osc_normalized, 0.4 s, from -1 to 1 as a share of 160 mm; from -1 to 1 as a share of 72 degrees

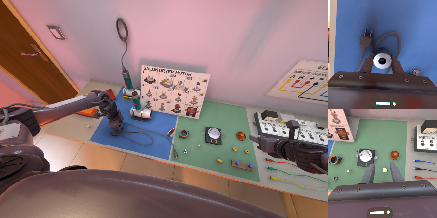R 431 -354 226, 61 11 -79, 17 -99 0, 39. L 439 381 30, 0 0 -100, 97 25 0, 42. Base. Camera 126 15 755, 57 12 -81, 21 -98 0

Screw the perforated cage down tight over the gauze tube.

[0.000, 0.000, 0.000, 0.000, 0.000, 0.000, 0.29, -0.001, 0.005, 0.130, -0.001, 0.004, 0.020, 0.31, 0.000, 0.000, 0.000]
